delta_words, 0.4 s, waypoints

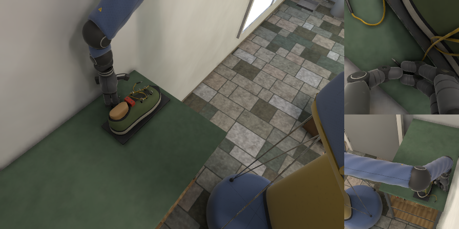R -221 792 577, 0 100 -1, 13 -1 -99, 0, tips 0 -9 157, 15 8 159, -15 8 159. Base. Camera 792, 4 84 54, 100 -5 0

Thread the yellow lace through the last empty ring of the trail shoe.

R right 1 down 3 away 1 tipaway 0t500501500i500499500m500499500 B500500500
